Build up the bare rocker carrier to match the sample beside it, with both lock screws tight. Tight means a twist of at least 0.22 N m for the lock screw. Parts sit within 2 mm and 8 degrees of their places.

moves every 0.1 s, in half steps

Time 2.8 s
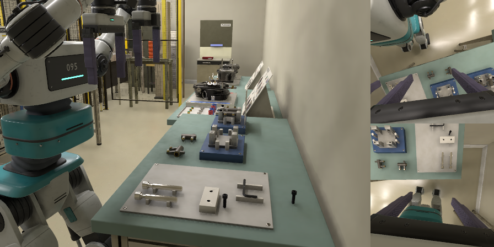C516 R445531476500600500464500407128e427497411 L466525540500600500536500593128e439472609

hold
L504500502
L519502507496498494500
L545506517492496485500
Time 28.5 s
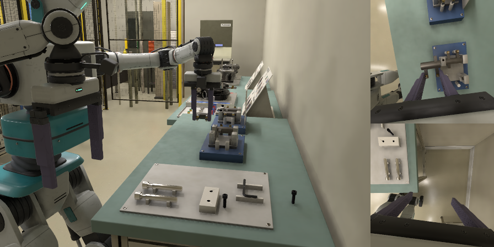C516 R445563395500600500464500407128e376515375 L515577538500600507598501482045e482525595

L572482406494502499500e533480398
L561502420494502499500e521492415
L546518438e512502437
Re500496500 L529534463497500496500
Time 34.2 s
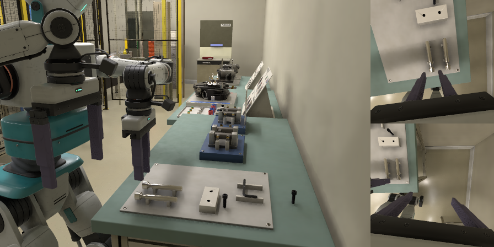C516 R445563395500600500464500407128e376516375 L470592451501600500478500403041e478530525

hold
hold
L502514501499498502500
L502530501
L502534501
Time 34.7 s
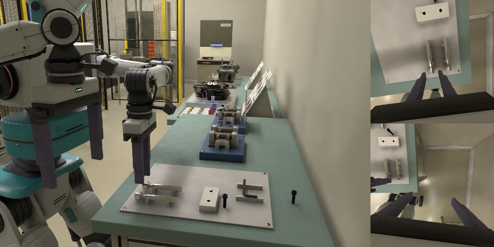C516 R445563395500600500464500407128e376516375 L470596451500600500479500402041e479532526

L502528501500498500500
L500524500
L500522500
hold
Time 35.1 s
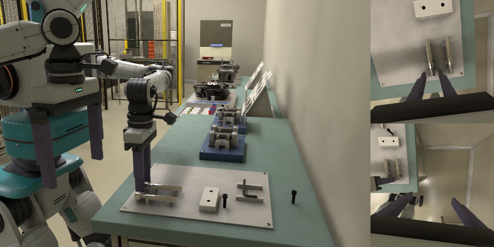C516 R445563395500600500464500407128e376516375 L470601451500600500480500402041e478535526

L500504500
L500500500
hold
L500500500500500500460
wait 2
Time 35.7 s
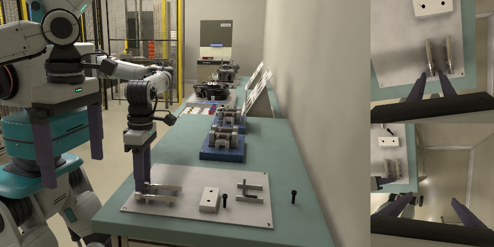C516 R445563395500600500464500407128e376516375 L470602451500600500480500402041e478535526

hold
hold
hold
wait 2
L500478500
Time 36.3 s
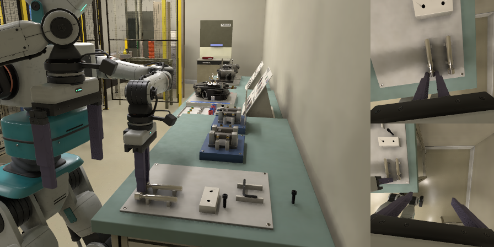C516 R445563395500600500464500407128e376516375 L470602451500600500480500402020e478535526

L501456503
L503446512
L507448532
L513452564
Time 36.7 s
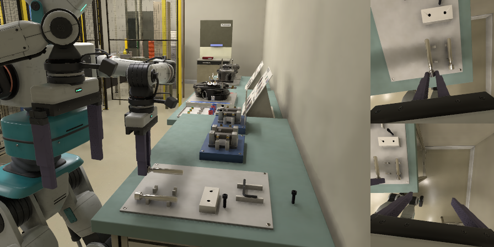C516 R445563395500600500464500407128e376516375 L471590456500600499479499402020e480531529

L518460595502500501500e536480586
L523472613e534486605
L525482623e527494615
L526490626e517500621
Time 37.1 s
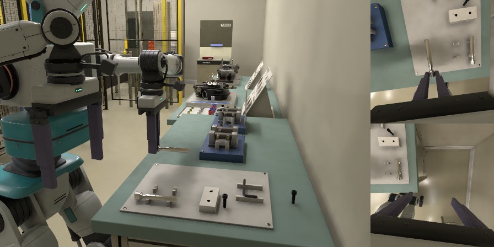C516 R445563395500600500464500407128e376516375 L476585482500600499480499402020e488528552

L526494626e507502623
L528498627
L529502625503500504500
L529506625
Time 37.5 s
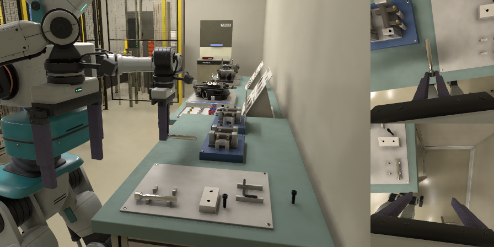C516 R445563395500600500464500407128e376516375 L482584509499600499480499402020e487529580

L531510626
L534510623
L535512621e442500607
L537514611e441496591
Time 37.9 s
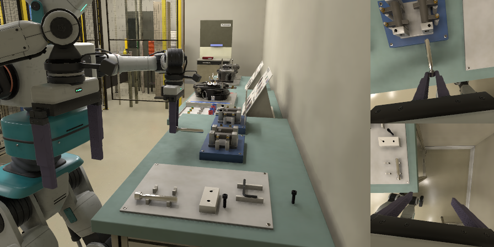C516 R445563395500600500464500407128e376516375 L490587536498600499480499402020e476531606

L537514598e446496570
L534512567
L528508538
L517504515
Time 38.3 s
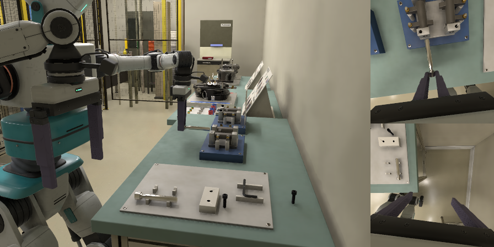C516 R445563395500600500464500407128e376517375 L497590549498600500480500402020e467531617

L505502503
L500500500
hold
hold
L501500498501500498500
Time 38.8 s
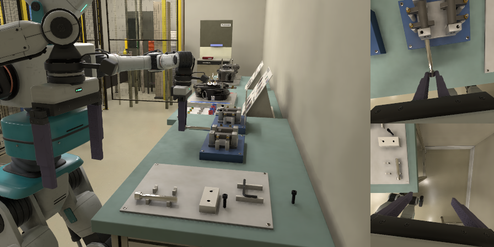C516 R445563395500600500464500407128e376517375 L497590550498600500480500402020e467531617

L503500499500500496500
L505498498
L507498499499500497500
L510500498
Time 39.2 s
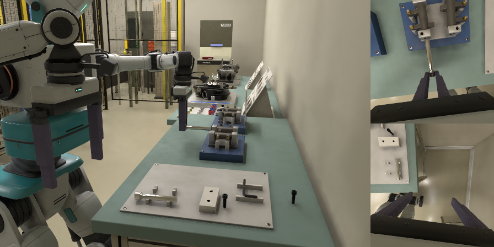C516 R445563395500600500464500407128e376517375 L498590549500600500480500402020e467531617

L510500498499500497500
L510500498
L510498498
L511498496
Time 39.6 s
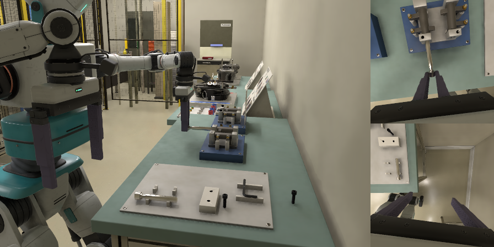C516 R445563395500600500464500407128e376517375 L500590549501600500480500402020e468531617

L511498496
L510498498
L510498498
L510498498
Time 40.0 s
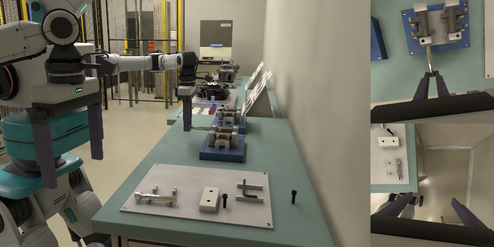C516 R445563395500600500464500407128e376517375 L502590548501600500480500402020e469531615

L510498498
L510498498
L510500498
hold
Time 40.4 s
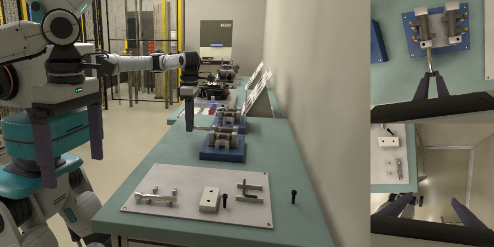C516 R445563395500600500464500407128e376517375 L504590548501600500480500402020e469531614

hold
L500498500
hold
L503498499
L515498496
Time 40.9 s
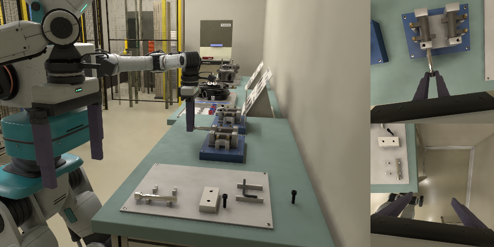C516 R445563395500600500464500407128e376517375 L505590548501600500480500402020e470531614

L529500494
L537500491
L537500491
L537498491
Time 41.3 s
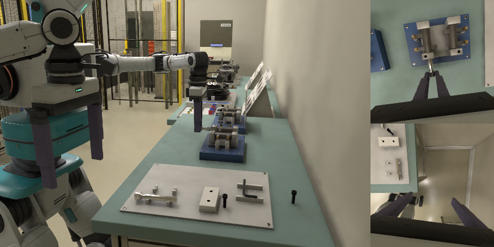C516 R445563395500600500464500407128e376517375 L513590546501600500480500402020e473532610

L537498493
L532498493
L525500494
L520500496
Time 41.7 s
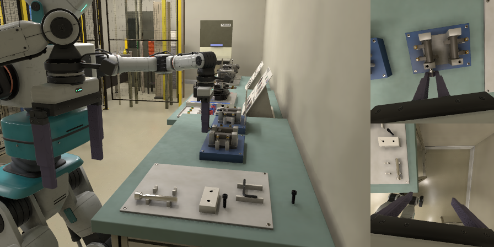C516 R445563395500600500464500407128e376517375 L519590545501600500480500402020e476532606

L518498495
L515498496
L514500498
L510498498
